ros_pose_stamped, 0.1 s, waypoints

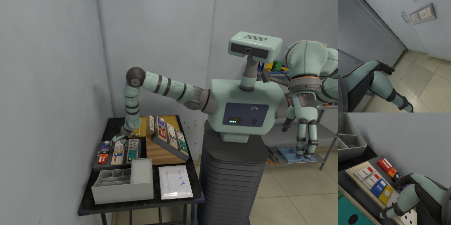R 90 -653 53, 0 0 -100, 23 -97 0, 66, tips 13 0 105, 18 79 105, 3 79 105. L 534 -7 503, 0 0 -100, -100 0 0, 81, tips 13 10 103, 18 -89 104, 3 -90 105. Base. Camera 956 -258 783, -88 -10 -47, -12 99 1
right_pose: {position: {x: 0.0902, y: -0.6533, z: 0.0535}, orientation: {x: -0.993, y: -0.118, z: 0.000, w: 0.001}}
right_gripper: {position: 0.0664}
right_thumb: {thumb_x: 0.0127, thumb_y: 0.0000, thumb_z: 0.1046}
right_index: {index_x: 0.0177, index_y: 0.0790, index_z: 0.1053}
right_middle: {middle_x: 0.0032, middle_y: 0.0789, middle_z: 0.1051}
left_pose: {position: {x: 0.5336, y: -0.0067, z: 0.5028}, orientation: {x: 0.707, y: -0.707, z: 0.000, w: 0.001}}
left_gripper: {position: 0.0806}
left_thumb: {thumb_x: 0.0127, thumb_y: 0.0103, thumb_z: 0.1033}
left_index: {index_x: 0.0178, index_y: -0.0890, index_z: 0.1043}
left_middle: {middle_x: 0.0034, middle_y: -0.0895, middle_z: 0.1053}
base: {forward: 0.0000, left: 0.0000, turn_left: 0.000}

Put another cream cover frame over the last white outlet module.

right_pose: {position: {x: 0.0901, y: -0.6531, z: 0.0585}, orientation: {x: -0.993, y: -0.118, z: -0.001, w: 0.005}}
right_gripper: {position: 0.0675}
right_thumb: {thumb_x: 0.0128, thumb_y: -0.0005, thumb_z: 0.1046}
right_index: {index_x: 0.0177, index_y: 0.0793, index_z: 0.1052}
right_middle: {middle_x: 0.0033, middle_y: 0.0793, middle_z: 0.1051}
left_pose: {position: {x: 0.5336, y: -0.0069, z: 0.5026}, orientation: {x: 0.707, y: -0.707, z: -0.001, w: 0.000}}
base: {forward: 0.0002, left: -0.0001, turn_left: 0.000}
